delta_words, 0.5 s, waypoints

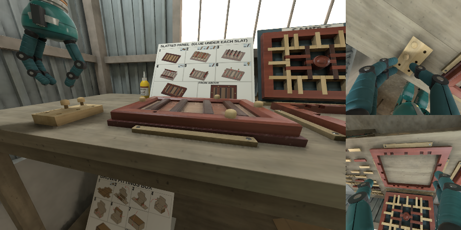R 428 -107 87, 24 94 24, -95 17 26, 126, tips 0 -75 146, 12 74 147, -12 74 147. L -280 0 295, -13 99 -4, 96 13 26, 24, tips 0 21 146, 12 -20 147, -12 -20 146. Base. Head 14 17. Camera 96, 0 30 96, 100 0 0

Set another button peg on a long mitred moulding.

R right 0i500500500m500500500 L right 2 down 51 away 5 tipaway 0 open 1t500501500i500500500m500500500
